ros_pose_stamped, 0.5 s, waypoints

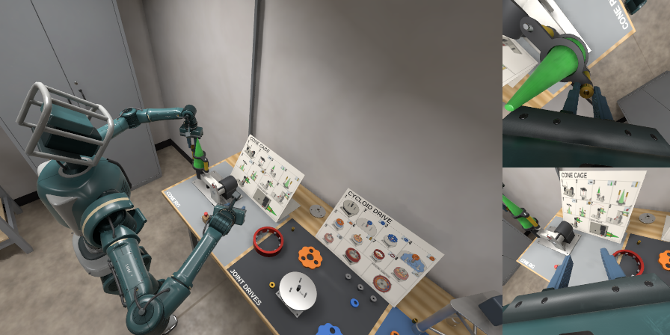R 435 -353 299, 67 46 -58, 56 -83 0, 53. L 552 161 240, -1 2 -100, -60 80 2, 23. Base. Camera 34 -837 1088, 52 53 -67, 75 -66 5
right_pose: {position: {x: 0.4346, y: -0.3528, z: 0.2991}, orientation: {x: -0.849, y: -0.263, z: -0.439, w: 0.135}}
right_gripper: {position: 0.0525}
left_pose: {position: {x: 0.5522, y: 0.1608, z: 0.2400}, orientation: {x: 0.315, y: -0.949, z: -0.010, w: 0.004}}
left_gripper: {position: 0.0235}
base: {forward: 0.0000, left: 0.0000, turn_left: 0.000}

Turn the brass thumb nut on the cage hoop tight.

right_pose: {position: {x: 0.4340, y: -0.3529, z: 0.2988}, orientation: {x: -0.848, y: -0.257, z: -0.443, w: 0.135}}
left_pose: {position: {x: 0.5500, y: 0.1609, z: 0.2400}, orientation: {x: 0.356, y: -0.934, z: -0.011, w: 0.009}}
left_gripper: {position: 0.0385}
